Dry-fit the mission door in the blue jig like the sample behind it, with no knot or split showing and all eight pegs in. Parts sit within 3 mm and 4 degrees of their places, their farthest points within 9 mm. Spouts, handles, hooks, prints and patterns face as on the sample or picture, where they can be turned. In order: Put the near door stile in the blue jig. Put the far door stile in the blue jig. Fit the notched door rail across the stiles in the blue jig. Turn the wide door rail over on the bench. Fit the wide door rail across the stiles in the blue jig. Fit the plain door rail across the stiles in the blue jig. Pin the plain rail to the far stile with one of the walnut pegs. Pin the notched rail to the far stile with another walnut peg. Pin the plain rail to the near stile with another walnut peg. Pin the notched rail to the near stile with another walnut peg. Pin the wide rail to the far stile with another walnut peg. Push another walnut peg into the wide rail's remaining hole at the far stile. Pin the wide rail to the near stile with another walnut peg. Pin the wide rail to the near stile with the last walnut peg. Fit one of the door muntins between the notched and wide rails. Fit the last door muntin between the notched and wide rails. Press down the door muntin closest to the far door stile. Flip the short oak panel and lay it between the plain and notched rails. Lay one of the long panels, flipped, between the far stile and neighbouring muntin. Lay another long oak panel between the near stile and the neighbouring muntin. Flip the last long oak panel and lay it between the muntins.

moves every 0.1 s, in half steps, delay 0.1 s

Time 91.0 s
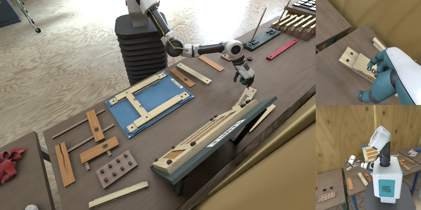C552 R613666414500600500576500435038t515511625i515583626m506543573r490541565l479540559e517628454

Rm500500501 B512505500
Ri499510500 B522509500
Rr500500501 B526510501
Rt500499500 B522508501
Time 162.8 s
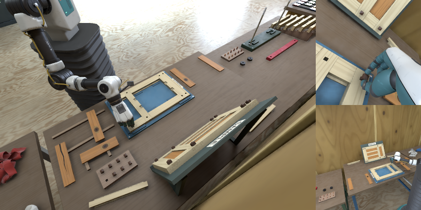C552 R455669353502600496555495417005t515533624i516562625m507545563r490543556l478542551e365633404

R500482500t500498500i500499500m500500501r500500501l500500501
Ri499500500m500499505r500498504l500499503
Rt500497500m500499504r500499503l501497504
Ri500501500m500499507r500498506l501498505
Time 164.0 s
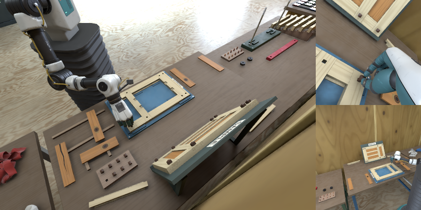C552 R455667353503600496555495417000t515539625i516555626m507544574r490540566l479539559e365633403

Rt500507498i501492498
R500498502t501516494i502483494m500500497r500500497l500500498
R500500502t502518492i503481492l501500497
R500504502t501510497i502491497m500500497l501501497
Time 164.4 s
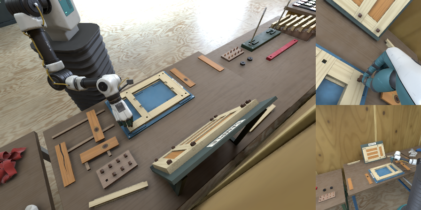C552 R455667353503600496555495417000t515542624i516552625m507544573r490540564l478539558e365633403

R500510502t501508497m500500497r500500497l501501497
R500514502t502518493i503482492m500500497
R498520502t504528486i505472485m500500497r500500497l500500498
R497526503t504525488i505475487m500500497r500500497l500500498
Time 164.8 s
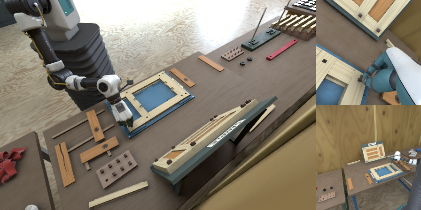C552 R455668353503600495555494417000t514542624i517552626m507544569r490540561l479540555e365633403

R495532503i504475487m500500497l500500498
R495538505t504519492i504480491m500500497r500501498l500501498
R492542507t503513495i503486494
R492548508t502508498i501491497m500500501r499501500l500501500
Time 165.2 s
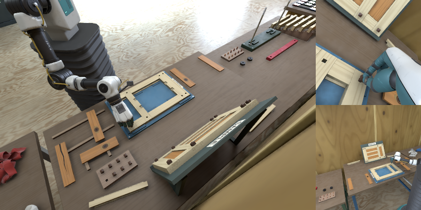C552 R455670353504600494555493417000t514543624i517552626m507544565r491541558l479541553e365633404

R492548507t502506498i501493497m500500503r499500502l500500502
R492542507m500500504r500500503l500499503
Ri501492497r500500503
Rl501499502
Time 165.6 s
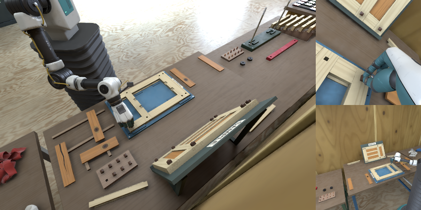C552 R455672353505600494555492417000t513543623i517554626m507544569r490541561l478540555e364633405

Rm500500501
hold
R491536504503502505500t502505499i501494498
R495508503502502502500t500502500i500498500
R500478502500500500500t500499500i500501500m500500499
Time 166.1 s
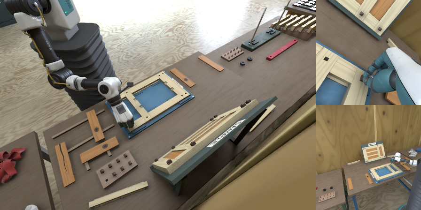C552 R455671353505600494555492417000t513543624i517554626m507544569r490541562l479540556e364633405

R502468500502494500500t500496500i500503500
R502466500503490503500t500492500i499507499m500500501r500500501
R501478504507486508500t501489500i498514500m500500503r500500502l500500502
R502490502508484508500i498513500m500500504
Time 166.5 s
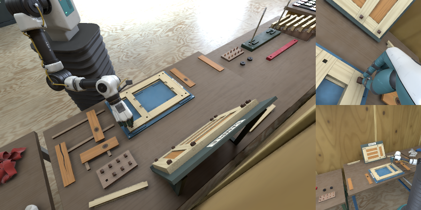C552 R455667353504600496558495419000t513537624i516556626m507544569r490541562l479540556e363633403

R502502500507486506500t501493500i499507499m500499503r500500502
R500512500t501497500m499500502r500500502l500500502
R500510500m499500502
R500504502
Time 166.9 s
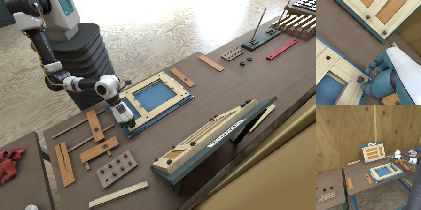C552 R455668353501600500564500424010t514529624i515565625m506543573r490541565l478540559e364631400

R500498502500500500500m500500501r500499501l500499501
hold
R500496502
R500502502
R500514502
R500524502
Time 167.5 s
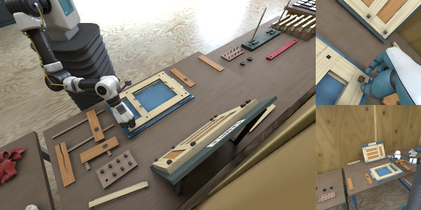C552 R455669353500600500564500424011t514529624i515566625m506544574r490540566l478539560e364631400

R499526504
R499518504
hold
R498506502t501503500i500498500l501500499
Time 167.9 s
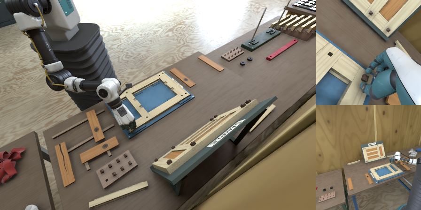C552 R455673353501600500565499424011t514529624i515565625m506544574r490540566l478539560e364632401

Rt501508498i501492498m500500497r500500498l501501498
R500506502500500502500t502513497i502487497r500500497l501501497
R500506502m500500497
Rt500494502i499505502m500500502r500500502l500500501
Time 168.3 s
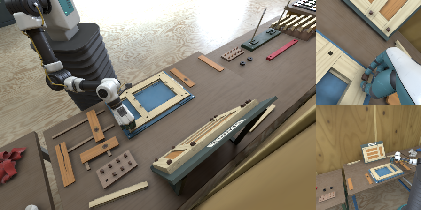C552 R455673353500600500565500424003t515534623i516561624m506544572r490540564l479539558e364632401

Rt500496501i499504501
Rt500501500i500499500m500500501r500500501l500500501
Rt501507498i501493498m500500497r500500497l500500498
Rt501509497i501491497
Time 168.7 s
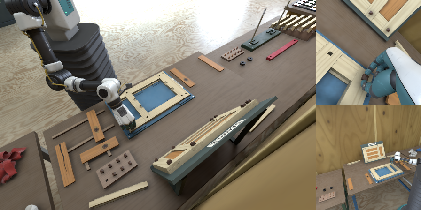C552 R455673353500600499565499424004t515533623i516561625m506543574r490540566l479539559e364632401

Rt501510497i501491497m500500497r500500497l501500497
Rm500500497r500500497
Rm500500497l501501498
Rm500500497r500500497l500501498
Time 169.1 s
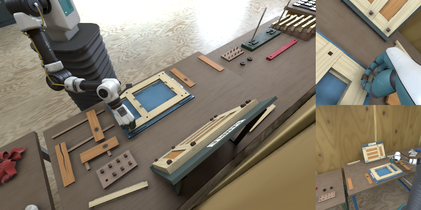C552 R455673353500600499565499424002t515535623i516559624m506544569r490540561l479539555e364632401

hold
Rm500500497r500501497l500500498
hold
Rm500500497l500501498
hold
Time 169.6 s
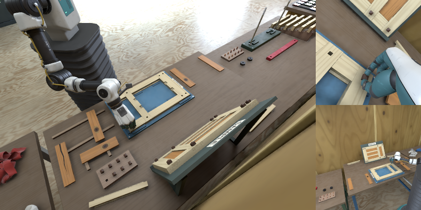C552 R455673353500600499565499424002t515535623i516559624m507544565r490541558l479540552e364632401

R499504504502504500500m500501498r499501499
R499504504502508500500
R499504504502510502500
R499504504500510502500r500501499l500501499
R498504502500510502500
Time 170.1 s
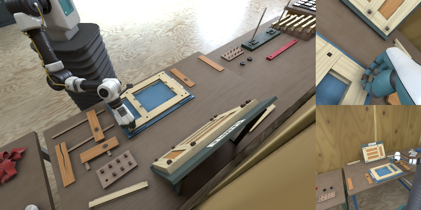C552 R455673353500600500561500421002t514535623i516559624m507545563r490542557l478541552e366632403

R497504503500510500500
R498504502500510500500
hold
R498504502502504502500
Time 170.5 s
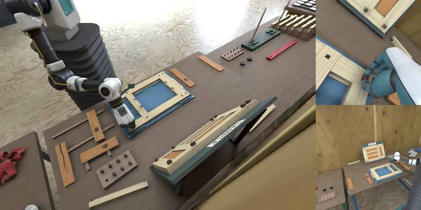C552 R455673353501600500556499417002t514535623i516559624m507545563r490542556l478542551e367632404

hold
Rt503509498r500501500
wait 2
R499504504500504500500
R499504504500508500500
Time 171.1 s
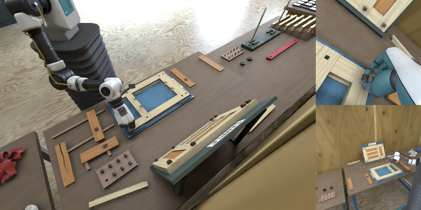C552 R455673353500600500555500417002t514535623i516559624m507545563r490543556l478542551e367632403

R499504504500510500500
R498504502500510502500
R498504502500508502500t505509498
R498504502500508502500
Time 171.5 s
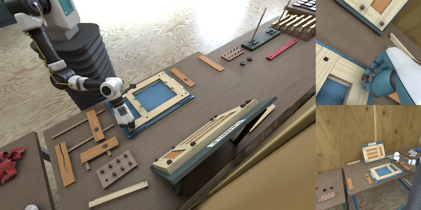C552 R455673353500600500550500413002t514535623i516559624m507545563r490543556l478542551e368633405

R500504502500506500500
hold
hold
R499504504500496500500
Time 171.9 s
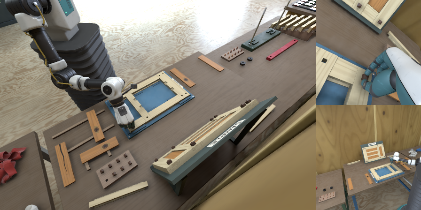C552 R455673353500600500547500412002t514535623i516559624m507545563r490543556l478542551e369633405

R499504504500492500500
R499504504500490500500
R500504502500488500500
R500504502500488500500
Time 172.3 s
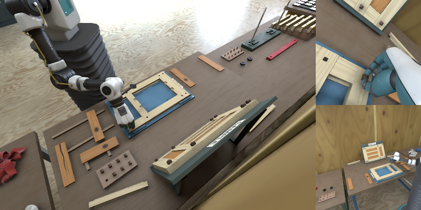C552 R455673353500600500552500414002t515536623i516559624m507545563r490543556l478542551e367633404

R500504502500490500500
hold
hold
R502498502
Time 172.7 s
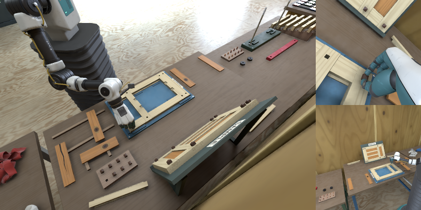C552 R455673353500600500557500418002t516535623i516559624m507545563r490543556l478542551e366632403

hold
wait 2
R500496502
hold
Rt502510497i501491498
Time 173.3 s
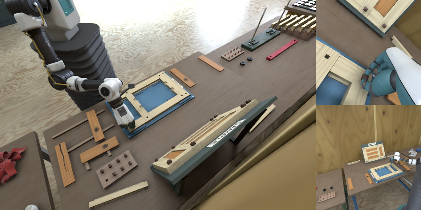C552 R455673353500600500557500418002t516535624i516559624m507545563r490543556l478542551e366632403

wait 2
Rt501505499i501496499
Rt500499500i500500499
Rt500498500i500502499
hold
Ri500501500
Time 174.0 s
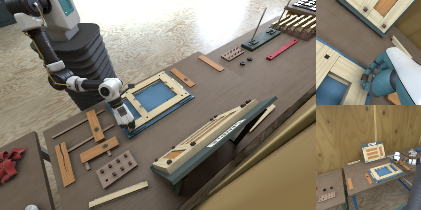C552 R455673353500600500557500418005t516533624i516561624m507545563r490543556l478542551e366632403

hold
R500488502i500499500
R499474504
R495466495t500498500i500499500m500500502r500499501l500499501
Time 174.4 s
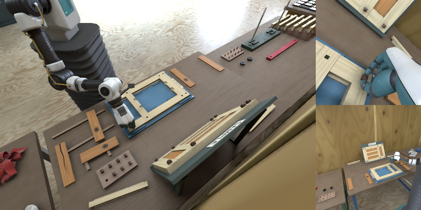C552 R455672353500600500557500418005t516533624i516561624m507545563r490543556l478542551e366632403

R488466481i500501501r500500503l501498504
R475474454t500497501i500502501m500499507r500499504l500498503
R462486428i499502501m500499504r500497504l501498505
R451494405m500499507r500498506l500500503
